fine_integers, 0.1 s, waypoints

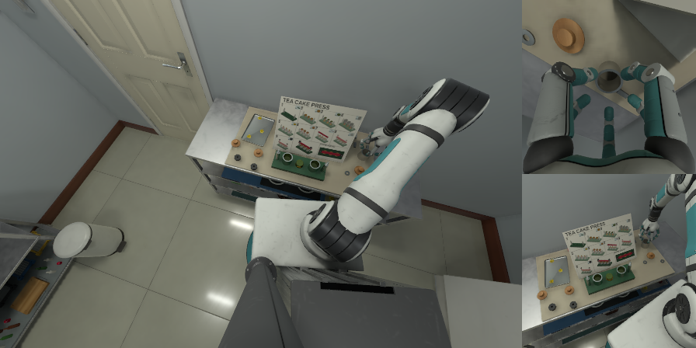R 549 -380 103, 0 0 -100, 87 -48 0, 66, tips 0 -41 147, 39 -12 146, 24 33 147, -24 33 147, -39 -12 147. Base. Camera 2 188 920, 40 3 -92, 6 -100 0
54919,-38043,10310,27047,15938,60,6576,0,-4054,14668,3899,-1211,14624,2423,3315,14690,-2401,3329,14664,-3888,-1249,14673,0,0,0

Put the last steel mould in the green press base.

54917,-38041,7810,27077,15965,54,6660,0,-4084,14665,3924,-1210,14615,2416,3291,14689,-2374,3342,14672,-3872,-1235,14666,65,29,1
